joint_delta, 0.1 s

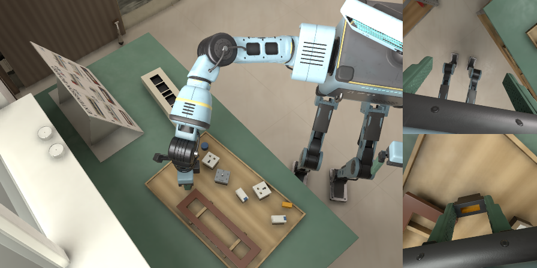R joints -13 123 13 78 -57 62 -109, 505 -574 43, 0 -1 -100, -96 -27 1, 44. L joints 148 15 -88 91 -65 97 -102, 462 16 259, 0 0 -100, 0 -100 0, 110. Torso joints 338. Base. Camera 1002 -358 1204, -50 -16 -85, -23 97 -4

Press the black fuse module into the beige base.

R541498489507498528506490 L500500500501500500500500 B500500500
